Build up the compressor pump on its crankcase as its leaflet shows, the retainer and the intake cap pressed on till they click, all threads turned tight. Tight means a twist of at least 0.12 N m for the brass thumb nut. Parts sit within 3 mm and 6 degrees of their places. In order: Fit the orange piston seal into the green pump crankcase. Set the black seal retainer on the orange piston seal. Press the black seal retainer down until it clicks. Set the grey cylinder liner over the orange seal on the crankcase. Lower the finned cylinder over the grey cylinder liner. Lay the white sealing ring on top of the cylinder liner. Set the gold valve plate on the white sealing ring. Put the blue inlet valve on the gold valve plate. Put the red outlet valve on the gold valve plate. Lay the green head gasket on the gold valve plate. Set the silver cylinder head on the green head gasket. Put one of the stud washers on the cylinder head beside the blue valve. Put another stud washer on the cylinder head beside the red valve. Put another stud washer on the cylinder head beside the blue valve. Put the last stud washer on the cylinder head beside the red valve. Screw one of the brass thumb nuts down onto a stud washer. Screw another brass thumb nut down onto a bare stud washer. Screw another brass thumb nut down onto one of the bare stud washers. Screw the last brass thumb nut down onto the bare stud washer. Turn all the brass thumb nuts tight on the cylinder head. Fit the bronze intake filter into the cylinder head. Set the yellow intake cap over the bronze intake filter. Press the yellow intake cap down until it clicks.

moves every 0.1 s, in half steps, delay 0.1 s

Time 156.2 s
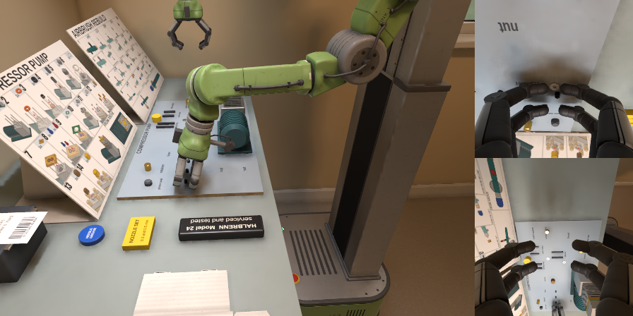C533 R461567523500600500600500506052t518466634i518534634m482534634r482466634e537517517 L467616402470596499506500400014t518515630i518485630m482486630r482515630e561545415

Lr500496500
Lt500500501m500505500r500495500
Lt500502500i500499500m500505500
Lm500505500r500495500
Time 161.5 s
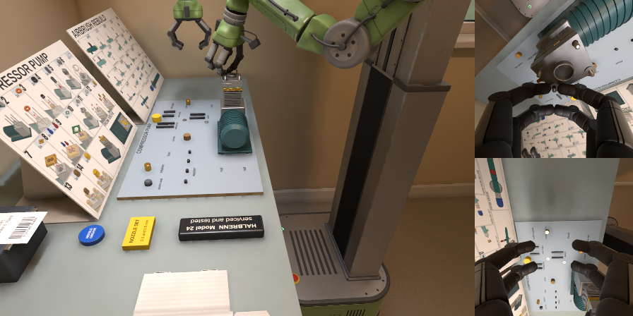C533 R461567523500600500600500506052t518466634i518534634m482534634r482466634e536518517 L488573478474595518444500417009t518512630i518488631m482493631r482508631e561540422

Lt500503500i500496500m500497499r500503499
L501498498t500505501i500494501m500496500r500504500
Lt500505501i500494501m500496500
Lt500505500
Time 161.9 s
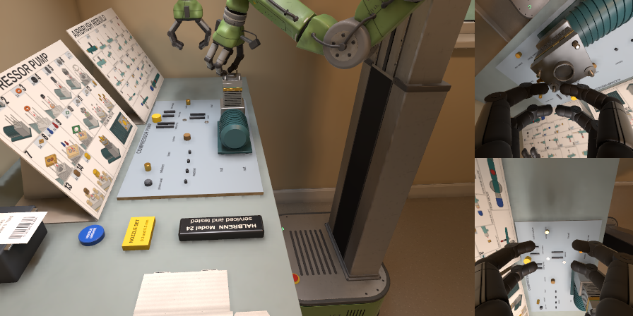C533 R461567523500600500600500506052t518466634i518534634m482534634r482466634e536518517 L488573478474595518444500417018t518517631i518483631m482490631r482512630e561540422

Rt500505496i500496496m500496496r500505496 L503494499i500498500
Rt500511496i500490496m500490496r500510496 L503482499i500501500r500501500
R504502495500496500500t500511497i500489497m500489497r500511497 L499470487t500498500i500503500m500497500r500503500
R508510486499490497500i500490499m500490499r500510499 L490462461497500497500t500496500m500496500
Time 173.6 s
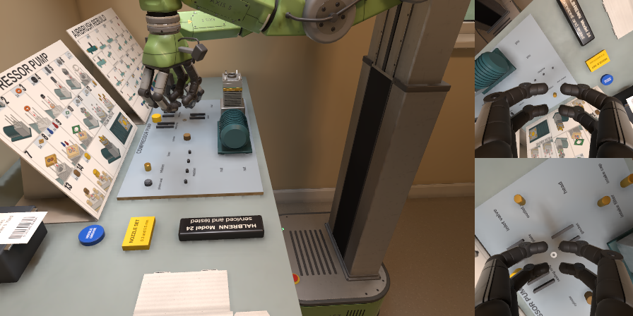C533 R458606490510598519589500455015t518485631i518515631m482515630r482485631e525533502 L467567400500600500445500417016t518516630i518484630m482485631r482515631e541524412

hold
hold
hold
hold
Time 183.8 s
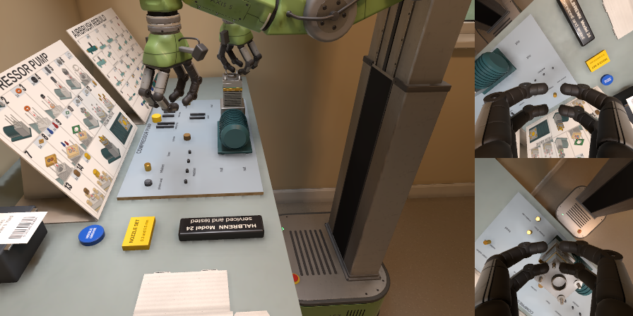C533 R503573479514598516576500435015t518484631i518515631m482515631r482485631e558523511 L467567400500600500445500417016t518516630i518484630m482485631r482515631e541523412

hold
hold
hold
hold
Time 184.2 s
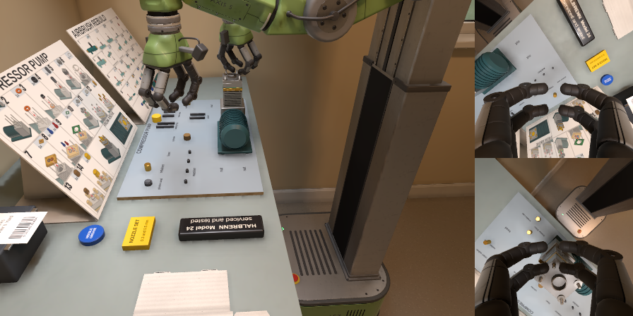C533 R503573479514598516576500435015t518484631i518515631m482515631r482485631e558523511 L467567400500600500445500417016t518516630i518484630m482485631r482515631e541523412

hold
R502484501500502500500t500497500i500503500m500503500r500497500
R496470505499504502500t500492500i500509500m500509500r500491500
R470462520497518507500t500487500i500514500m500514500r500486500
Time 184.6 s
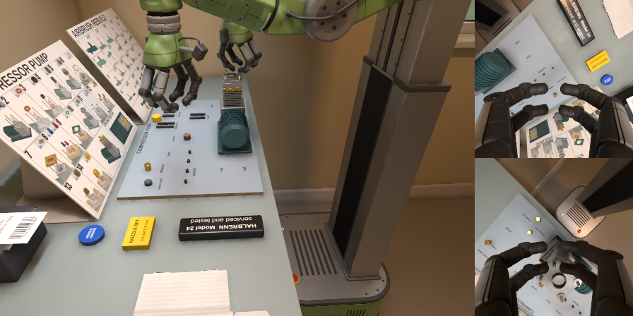C533 R502570479514598516575500433021t518481631i518518631m482518631r482482631e558521511 L467567400500600500445500417016t518516630i518484630m482485631r482515631e541523412

R439462537495534513500t500488500i500513500m500513500r500488500
R412472550493548517500m500508500e464500494
R401484556492554518500e456502497
R400490558490556518500
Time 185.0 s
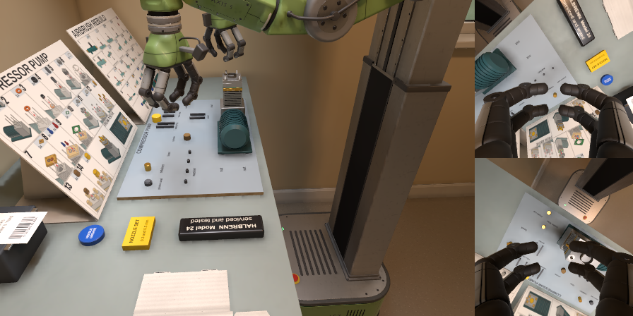C533 R486565488508599508551503414045t518469631i518530631m482530631r482470631e551520510 L467567400500600500445500417016t518516630i518484630m482485631r482515631e541523412

R411490554489552515500e453502504
R434492540493538512500e464498504
R460494524494524508500
R483498510
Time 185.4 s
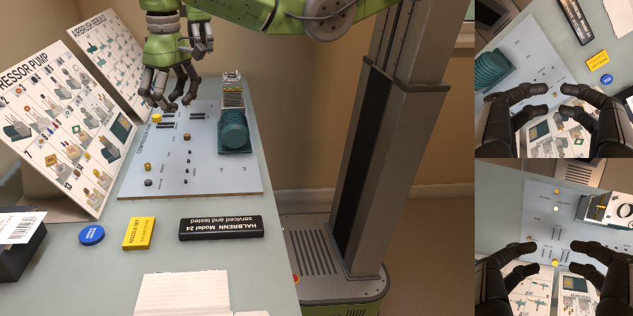C533 R470564496501600500524500403046t518469631i518531631m482530631r482470631e543521510 L467567400500600500445500417016t518516630i518484630m482485631r482515631e541523412

hold
hold
hold
hold
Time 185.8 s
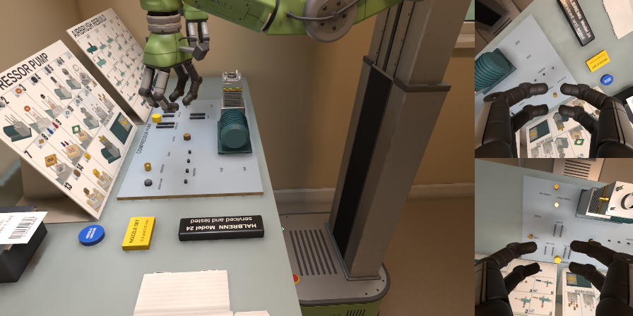C533 R470563497500600500523500403046t518469631i518531631m482530631r482470631e543521511 L467567400500600500445500417016t518516630i518484630m482485631r482515631e541523412

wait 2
B498500500
B492500500
B483500500
B474500500
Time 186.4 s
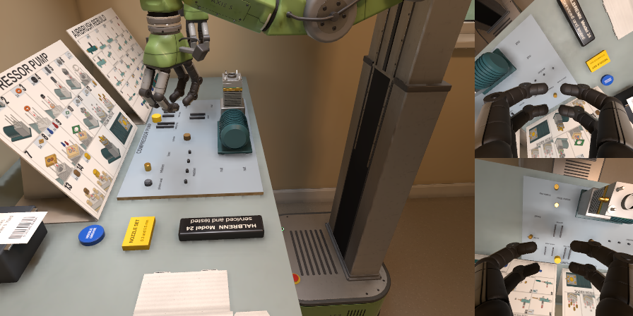C533 R471564497501600500523500403046t518469631i518531631m482530631r482470631e546521511 L468567400500600500445500417016t518516630i518484630m482485631r482515631e545523412

B465500500
B457500500
R508496501 B450500500
B443500500
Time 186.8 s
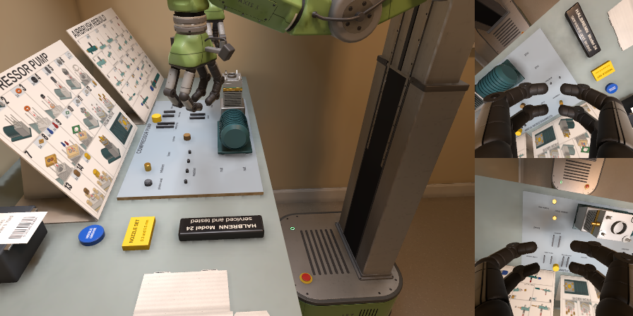C533 R487563498500600500523500403046t518469631i518531631m482530631r482470631e564521512 L485567401500600500445500417016t518516630i518484630m482485631r482515631e562523413

B438500500
B434500500
B431500500
B428500500
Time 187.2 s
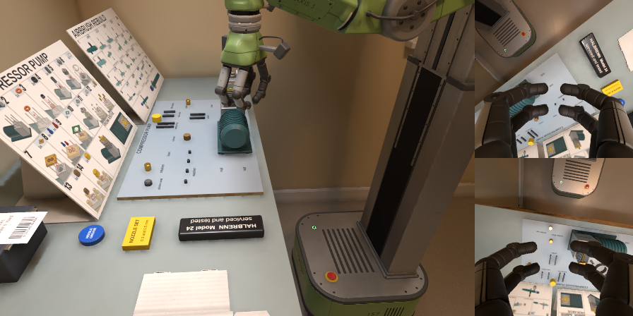C533 R513563499500600500523500403046t518469631i518531631m482530631r482470631e591521513 L511567403500600500445500417016t518516630i518484630m482485631r482515631e589523414

B427500500
B427500500
B429500500
B432500500
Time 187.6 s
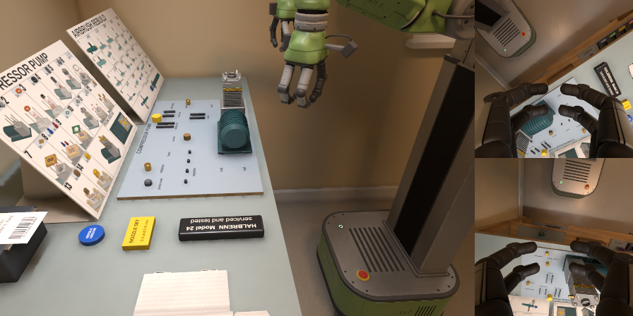C533 R544563501500600500523500403046t518469631i518531631m482530631r482470631e621521515 L542567404500600500445500417016t518516630i518484630m482485631r482515631e619523416

B435500500
B440500500
B446500500
B453500500
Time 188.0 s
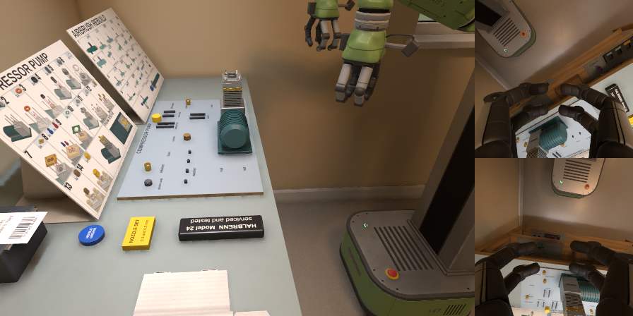C533 R571563502500600500523500403046t518469631i518531631m482530631r482470631e646521516 L568567406500600500445500417016t518516630i518484630m482485631r482515631e644523417

B460500500
B468500500
B476500500
B486500500
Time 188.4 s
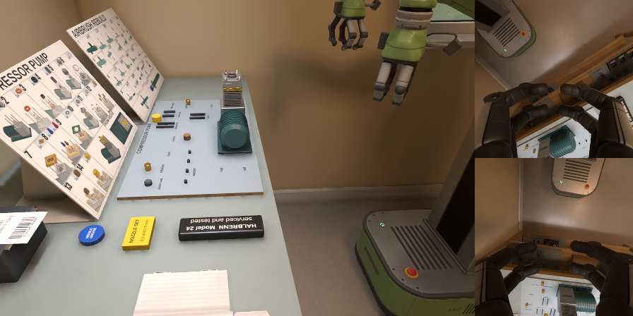C533 R587563503500600500523500403046t518469631i518531631m482530631r482470631e660521517 L584566407499600500445499417016t518516630i518484630m482485631r482515631e659523418

B494500500
hold
hold
hold
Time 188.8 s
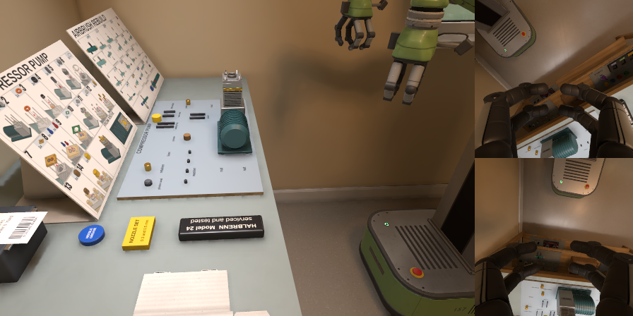C533 R589563503500600500523500403046t518469631i518531631m482530631r482470631e662521517 L586567407500600500445500417016t518516630i518484630m482485631r482515631e660523418

hold
hold
hold
hold
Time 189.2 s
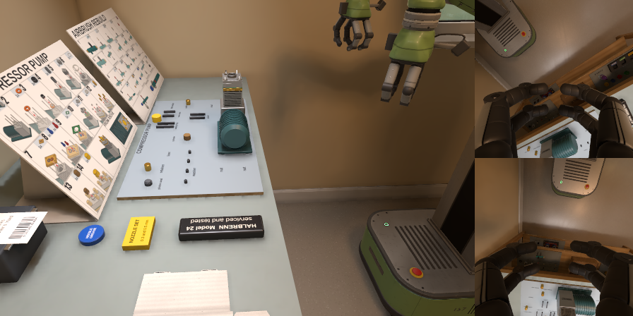C533 R589563503500600500523500403046t518469631i518531631m482530631r482470631e662521517 L586567407500600500445500417016t518516630i518484630m482485631r482515631e660523418

hold
hold
Rt500498502i500502502m500502502r500497502
Rt500489510i500512510m500513510r500487510
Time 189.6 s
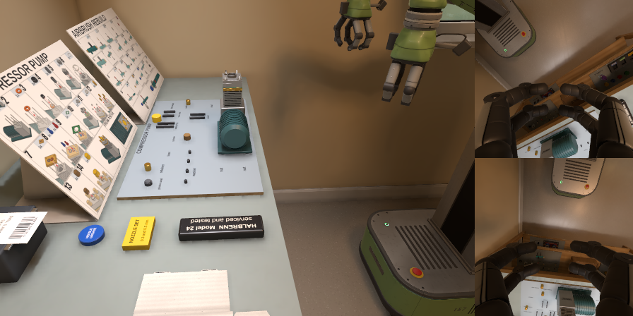C533 R588563503500600500523500403046t518469631i518531631m482530631r482470631e662521517 L586567407500600500445500417016t518516630i518484630m482485631r482515631e660523418

Rt500476515i500528516m500528516r500471516
Rt500466513i500535513m500535513r500465513
Rt500469506i500529506m500530506r500470506
Rt500480500i500517500
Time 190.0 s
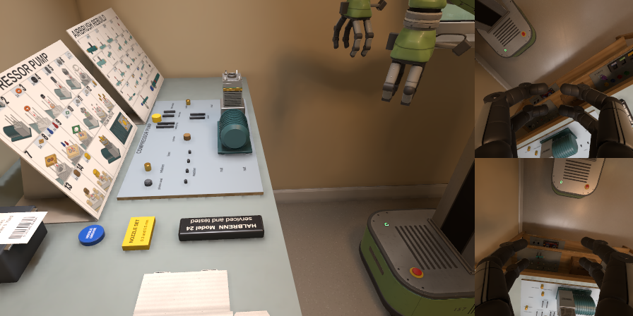C533 R589563503500600500523500403108t518439647i518563647m482562647r482437647e662521517 L586567407500600500445500417016t518516630i518484630m482485631r482515631e660523418

Rt500492499
Rm500502500
hold
B503497505
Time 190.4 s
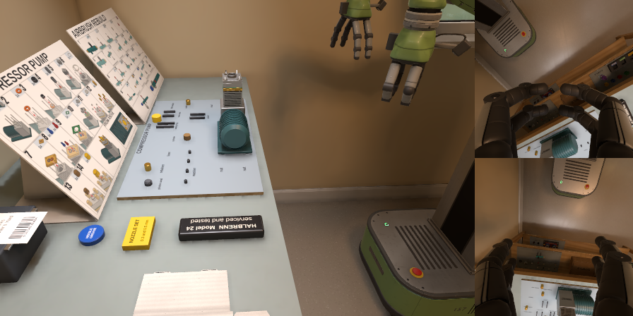C533 R589563503500600500523500403126t518426646i518574647m482574647r482426647e662521517 L586567407500600500445500417016t518516630i518484630m482485631r482515631e660523418

B510489517
B520478534
B531468550
B538462561
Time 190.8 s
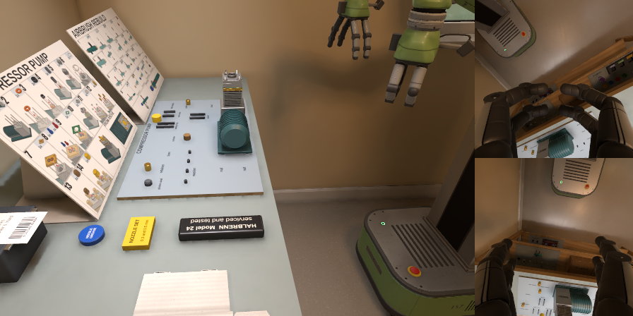C533 R583562500500600500529500404126t518426646i518574647m482574647r482426647e650521520 L586567403499600500450500413016t518516630i518484630m482485631r482515631e657523422

B543458568
B544457570
B542459567
B536464558
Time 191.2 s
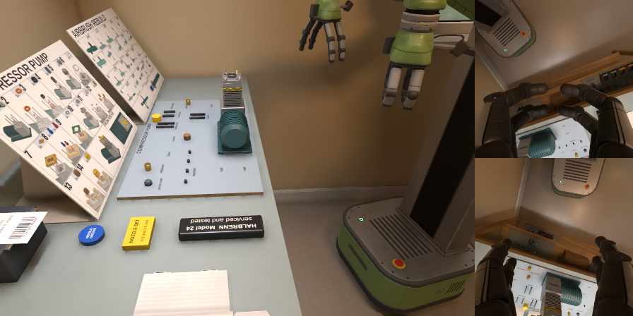C533 R558564493501600500548499412126t518426646i518574647m482574647r482426647e622521524 L581567399500600499468499405016t518516630i518484630m482485631r482515631e649523429

B527472546
B518482531
B507492514
hold
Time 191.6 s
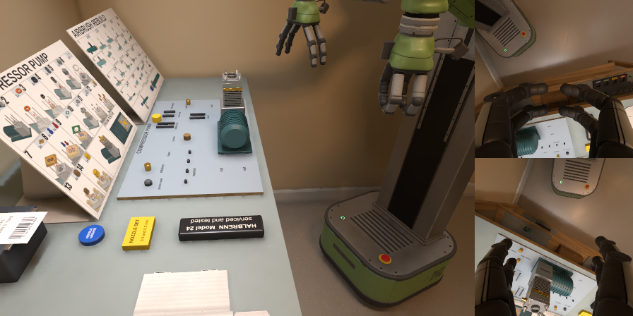C533 R545564484501600500558499418126t518426646i518574647m482574647r482426647e609521524 L579567394500600500480500402016t518516630i518484630m482485631r482515631e645523432

hold
hold
hold
hold
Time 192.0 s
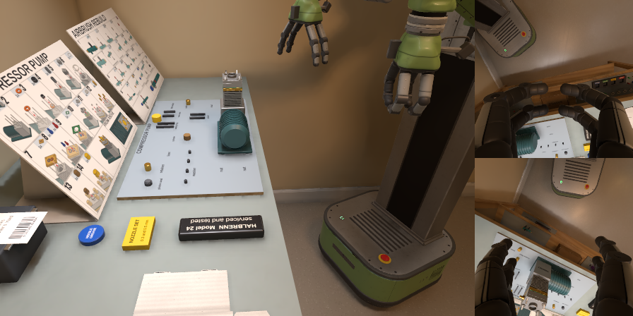C533 R548563484500600500558500418126t518426646i518574647m482574647r482426647e610521524 L581566394499600500480500402016t518516630i518484630m482485631r482515631e645523432

hold
hold
hold
hold
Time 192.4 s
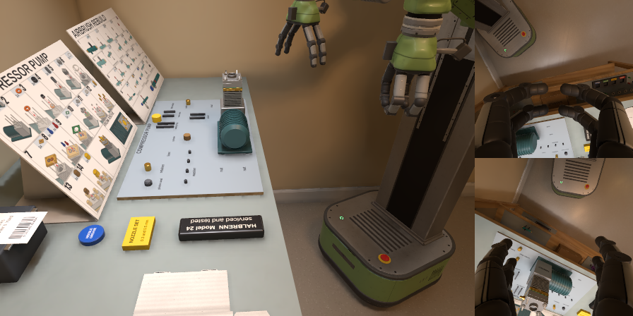C533 R546564484501600500558500418126t518426646i518574647m482574647r482426647e609521524 L580567394500600500479500402016t518516630i518484630m482485631r482515631e645523432

hold
R502500501 L502500501
R499506502 L499506502
R499512502e498512499 L499512502e498512499
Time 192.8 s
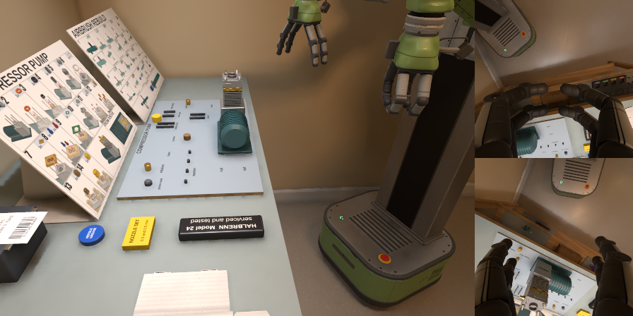C533 R547563484500600500558500418126t518426646i518574647m482574647r482426647e609521524 L580567394500600500480500402016t518516630i518484630m482485631r482515631e645524432

R500518500e498522499 L500518500e498522499
R502526501e498528499 L502524501e498528499
R504530502e498532499 L502530501e498532499
R504538502e500538500 L504538502e498538499
